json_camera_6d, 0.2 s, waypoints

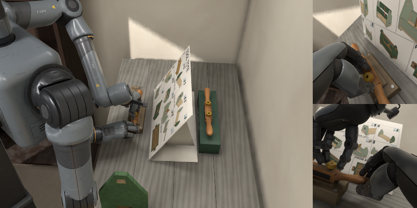R -104 108 1335, 52 22 82, 83 -34 -44, 21, tips 17 28 124, 25 63 125, 6 66 125, -13 41 65. L -91 35 1384, -1 72 69, -20 68 -71, 31, tips 17 -23 124, 26 -71 125, 6 -71 125, -13 -40 67. Base. Camera 1063, 0 -73 -69
{"right": {"position": [-0.104, 0.108, 1.335], "rotation": [-0.186, -0.915, 0.359, 0.831, -0.342, -0.439], "gripper": 0.021, "thumb": [0.017, 0.028, 0.124], "index": [0.025, 0.063, 0.125], "middle": [0.006, 0.066, 0.125], "ring": [-0.013, 0.041, 0.065]}, "left": {"position": [-0.091, 0.035, 1.384], "rotation": [0.980, 0.145, -0.139, -0.200, 0.677, -0.709], "gripper": 0.031, "thumb": [0.017, -0.023, 0.124], "index": [0.026, -0.071, 0.125], "middle": [0.006, -0.071, 0.125], "ring": [-0.013, -0.040, 0.067]}, "base": [0.000, 0.000, 0.000]}

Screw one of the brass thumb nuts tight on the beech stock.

{"right": {"position": [-0.104, 0.108, 1.336], "rotation": [-0.186, -0.914, 0.359, 0.831, -0.342, -0.439], "gripper": 0.019, "thumb": [0.017, 0.030, 0.123], "index": [0.025, 0.063, 0.125], "middle": [0.006, 0.065, 0.124], "ring": [-0.013, 0.041, 0.064]}, "left": {"position": [-0.090, 0.035, 1.385], "rotation": [0.976, 0.157, -0.151, -0.218, 0.674, -0.706], "gripper": 0.022, "thumb": [0.017, -0.029, 0.124], "index": [0.025, -0.065, 0.125], "middle": [0.006, -0.066, 0.125], "ring": [-0.013, -0.040, 0.067]}, "base": [0.000, 0.000, 0.000]}
